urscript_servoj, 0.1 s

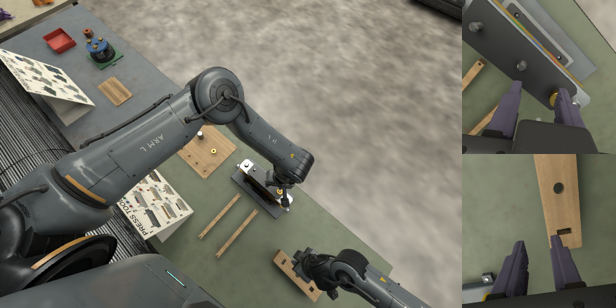R joints 68 52 -123 120 -49 -35 68, 250 -250 132, 0 0 -100, -99 17 0, 29. L joints 89 -6 -131 80 -49 6 -157, 437 -28 182, 0 0 -100, 40 -91 0, 43. Torso joints 612. Base. Camera 206 31 940, 30 20 -93, 56 -83 0
servoj([1.1856, 0.9102, -2.1418, 2.0944, -0.8601, -0.6166, 1.1951]) # right
rq_move(175) # right
servoj([1.5579, -0.1126, -2.2934, 1.3943, -0.8543, 0.0998, -2.7455]) # left
rq_move(140) # left
set_torso([0.612])
set_base([0.000, 0.000, 0.0000])

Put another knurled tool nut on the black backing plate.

servoj([1.1858, 0.9096, -2.1417, 2.0946, -0.8612, -0.6168, 1.1964]) # right
servoj([1.5642, 0.0085, -2.2866, 1.4823, -0.8555, 0.0472, -2.6436]) # left
rq_move(133) # left
set_base([0.000, 0.000, -0.0004])
